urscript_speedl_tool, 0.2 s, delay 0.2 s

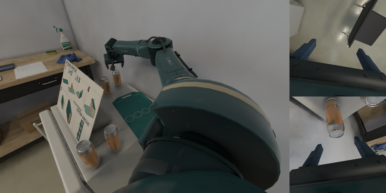R -201 332 761, -18 78 60, -96 0 -29, 85. L -569 210 -409, 0 100 0, -45 0 -89, 110. Base. Head -63 38. Camera 505, 0 61 79, 100 0 0

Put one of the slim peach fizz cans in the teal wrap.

speedl(in_tool([0.053, 0.001, 0.132, 0.01, -0.03, 0.00]), a=5) # right
rq_move(81) # right
speedl(in_tool([0.000, 0.000, 0.000, 0.00, 0.00, 0.00]), a=5) # left
rq_move(0) # left
set_base([0.000, 0.000, 0.00])
set_head([0.00, 0.00])
